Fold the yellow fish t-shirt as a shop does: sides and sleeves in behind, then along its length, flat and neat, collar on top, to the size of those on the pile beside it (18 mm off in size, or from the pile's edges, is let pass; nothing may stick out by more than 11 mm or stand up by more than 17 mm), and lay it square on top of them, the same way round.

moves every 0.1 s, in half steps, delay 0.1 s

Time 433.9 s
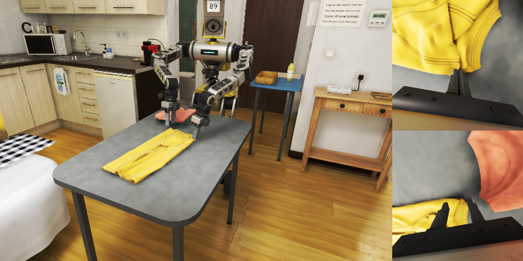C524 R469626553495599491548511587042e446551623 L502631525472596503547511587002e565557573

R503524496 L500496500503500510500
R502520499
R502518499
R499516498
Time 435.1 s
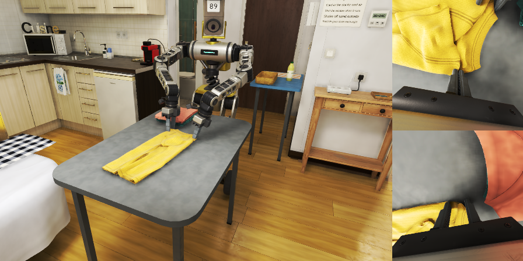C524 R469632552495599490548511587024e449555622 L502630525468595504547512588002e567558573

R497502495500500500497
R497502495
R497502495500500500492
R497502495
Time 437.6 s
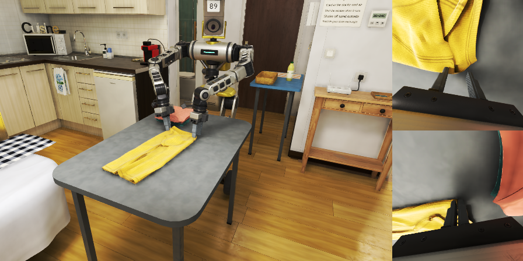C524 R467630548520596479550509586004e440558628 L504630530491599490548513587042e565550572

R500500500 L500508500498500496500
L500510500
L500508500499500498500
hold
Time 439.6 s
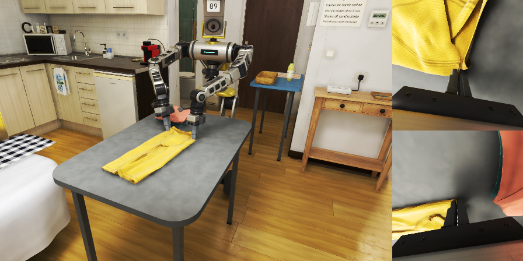C524 R467630548520596479550509586004e440558628 L502632526494599489549512586004e557554575

hold
hold
hold
R500496500498500505500 L499496498504500507500
R500490500498502510500 L500486500508500516500
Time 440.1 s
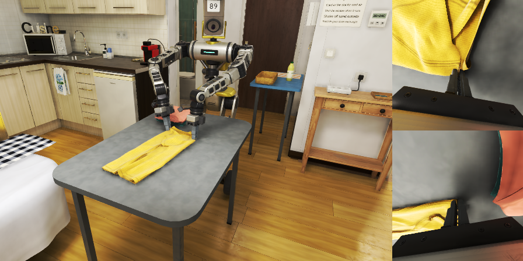C524 R467630548519596479550509586004e440558628 L501632526494599490549512586004e558554574

R500484500500502513500 L501482502509502522500
R500480500504500516500 L503480501506500521500
R503482501502500513500 L501482502503500514500
R500484500498500505500 L500484504499498507500
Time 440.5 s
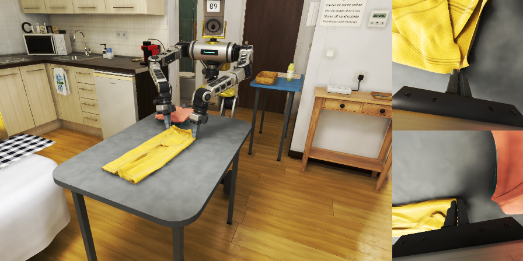C524 R467627548509597479549514586004e441554626 L502628526479598495547514587004e567553572

R499486503496498502500 L500484504497498504500
R496482502496498502500 L502482504496498502500
R498478501496498502500 L501480506496498502500
R499478503496498502500 L501478506495496503500
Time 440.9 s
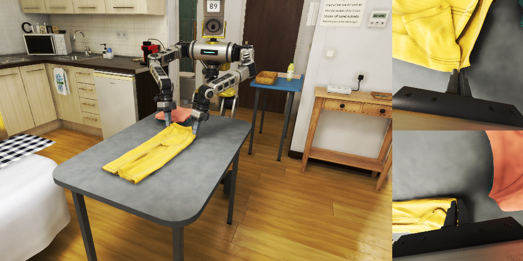C524 R467623549507597477548517586004e438551627 L502624527477597493546517587004e571550571

R497476504496498502500 L499476507496496502500
R495472503496496502500e487476505 L499476507496496502500
R496468502496496502500 L498472510496496502500
R496466505496496502500 L499468512496496502500
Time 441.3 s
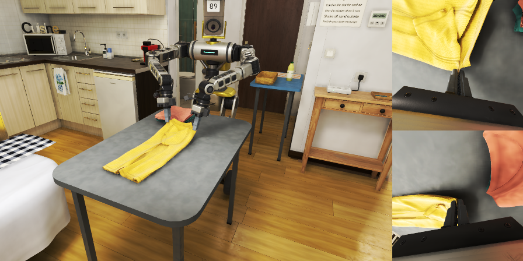C524 R466617549506596474546520587004e435547628 L502619528475596489543521588004e575546570

R492464506496496502500 L497464513496494502500
R488460506496494500500 L494462514498494501500
R485456505496494502500 L490458516498494501500
R483452506498492501500 L487456518496492502500
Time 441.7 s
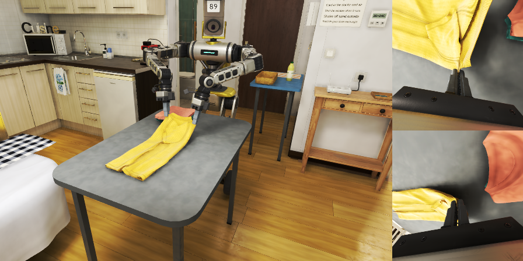C524 R464609551506596471542523587004e431542631 L501611531475596486539523589004e578540570

R482450509498492501500 L486454521496492502500e500466500
R480450510498494501500 L487452522498492501500
R480450513498494501500 L485450523500492500500
R480448513498492501500 L483452524500492500500
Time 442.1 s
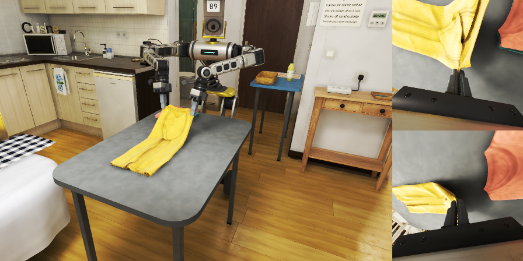C524 R459597553507595470537525589004e427537635 L498599536475595482532526591004e578533570

R478448514500492500500 L480450526500494500500
R477448516502492499500 L479448529500494500500
R473446518502492499500 L478448531502492499500
R472446521504492498500 L477448534504492498500
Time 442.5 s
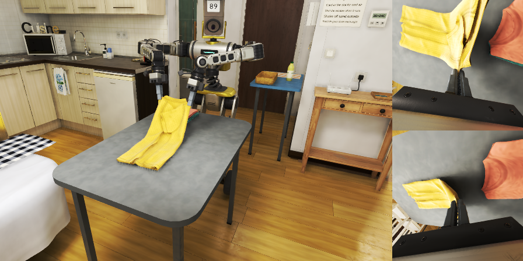C524 R455587556509595471532525591004e423532640 L494590542476595481528526593004e576527571

R470446524504492498500 L473446536504492498500
R471448526504492498500 L474448538504494498500
R474452529504494500500 L477452539504494500500
R477456530504496500500 L478454536504496500500
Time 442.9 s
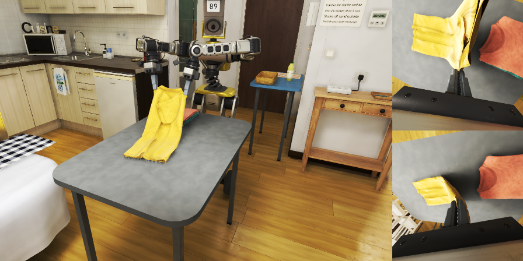C524 R449575561512596474527522594004e420528645 L488578550478596482523523595004e571521573

R481458532504498500500 L481460537504498498500
R482464536504498500500 L482464536504500498500
R485468541504500498500 L484468539504502500500
R488470547505504497500 L488470542504504500500
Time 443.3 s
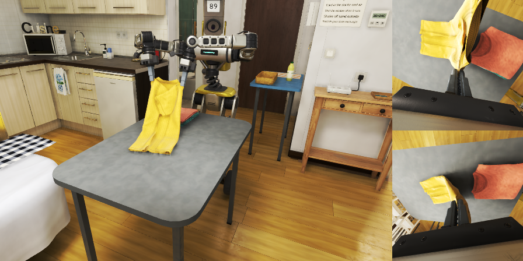C524 R445567569512597477525520595004e416525651 L484569558479597485522520595004e567517574

R491470549506506499500 L490472546505506497500e489478510
R495474552506504499500 L491474545505506497500
R500478552504504500500 L495478543504506500500
R502482548504506498500 L501482542504506500500
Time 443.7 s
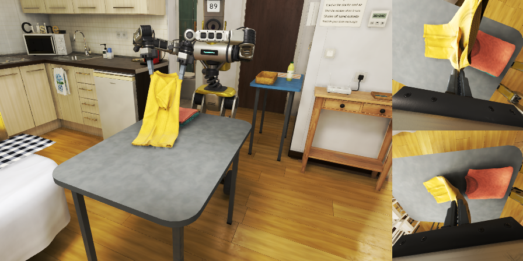C524 R443560580512597480529516594004e413523659 L482564568479597489526516595004e566513576

R508486543504504498500 L506486538504506498500
R511490539504504498500e491492527 L508490534504504498500
R513492538504504500500e494490523 L511492530504504498500
R515492537504504500500e495492521 L513494529504504500500
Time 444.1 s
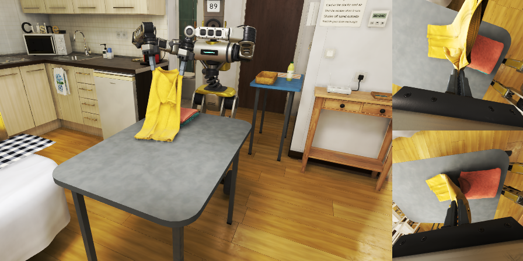C524 R445558589512597481533514593004e410521665 L484561576480598492530514594004e567511577

R514494536504504498500 L513494529504504500500
R513496534504504498500 L512494528502504499500
R515496533504502498500 L510496529502504499500
R514496531504502498500 L512498528504504498500
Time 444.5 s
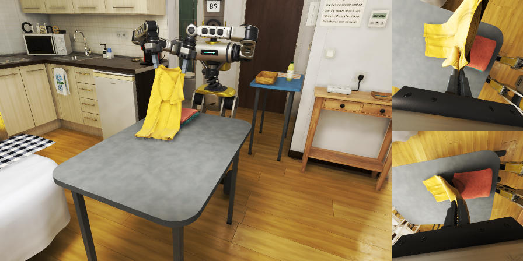C524 R448556597512598484535511593004e409521669 L486560582480598495533512594004e569510577

R513496529502504499500 L511498526504504498500
R512496528502504499500 L510496524502504499500
R512498528 L509496522502504499500
R511500526502502499500 L508498521
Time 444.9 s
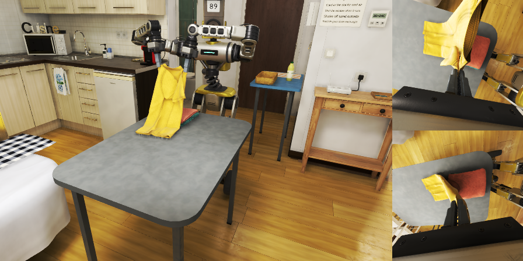C524 R451556603513598485538510592004e408521673 L489559588481598497536510593004e570510577

R510500524502504499500 L508500521502502499500
R508498521 L509500518502504499500
R506498512 L505500511
hold
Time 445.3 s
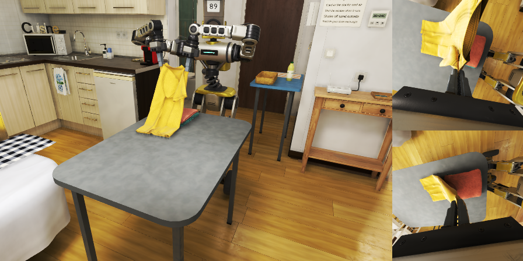C524 R453556608513598485539509591004e408521675 L491559592481598498538509592004e571509577

hold
hold
hold
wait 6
R504510507 L504510507
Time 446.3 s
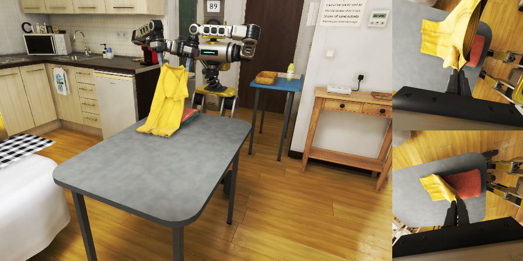C524 R453556609513598485539509592004e408521675 L490559592481598499538509592004e571509577

R507522514503502501500 L509520513501502502500
R510528520 L511526517
R513530520502502499500 L511528517
R512532523 L510530520502500499500
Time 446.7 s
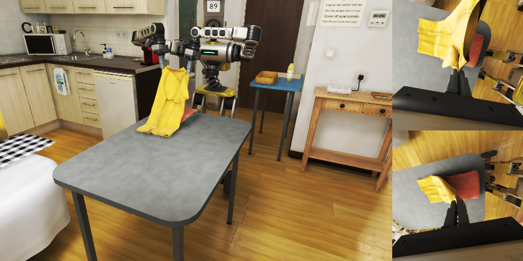C524 R455561612513598486541508591004e407523677 L492564595480598499539509592004e572511576

R512534523502500499500 L513532520e505504497
R515538524504500498500 L514536522504502498500
R515540526504500498500 L515538524504502498500
R515542529504500498500 L514540527504502498500
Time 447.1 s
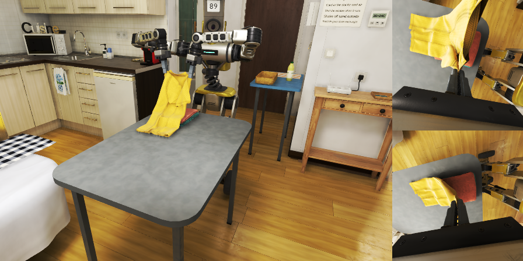C524 R458569617514598488541506591004e406527680 L495572600482598501540506592004e573513575

R515542530505500497500e497510513 L515540526505502497500
R518544531505500497500e497508513 L516542528506500499500
R517544529505500497500 L517544529506500499500
R516546532507500496500 L517544529507500496500
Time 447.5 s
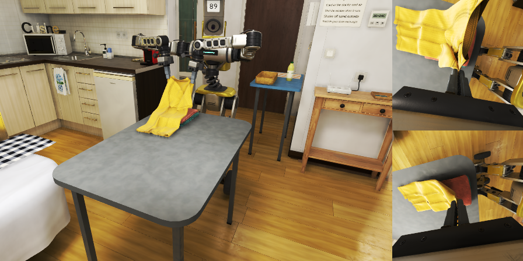C524 R462580625516598492541501591004e405529682 L499582607483598506541502591004e573517573

R516546532507500496500 L515546530507502496500
R519548533508500498500 L516546532507502496500
R519548533510500497500 L518546531509500495500
R516546532511498495500 L518546531512500496500
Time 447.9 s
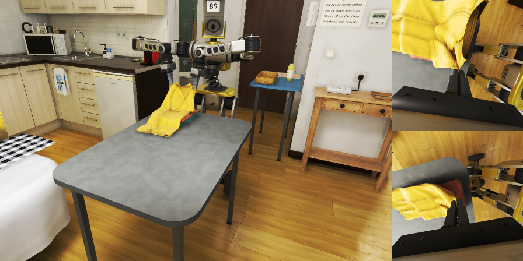C524 R466589631517598498541495591004e405533683 L503591613486598511541496591004e572523572

R516546532512498494500 L515546530513502495500e494524496
R515544530511500495500 L515544529511502495500e491526496
R515544529511500495500 L514542527511502495500e491530496
R513544525509498495500 L513542525511502495500
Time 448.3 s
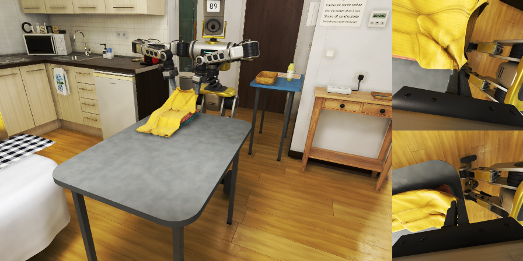C524 R469599638522597506540485591004e404537683 L506601619490598520542486590004e570529571

R512544523509498495500 L511542521510500497500
R511542521510500497500 L509540518508500498500
R510540520508500498500 L509538518507500496500
R508538516507498496500 L508536516507500496500
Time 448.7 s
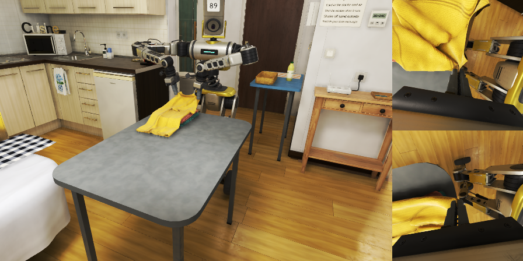C524 R472609643524596513538478590004e404541681 L508610623493596526542479589004e569536571

R505534515505500497500 L507532514507500496500
R505530513505500497500 L505526511505502497500
R505526511 L505524509504502498500
R505522509504500498500 L505522509
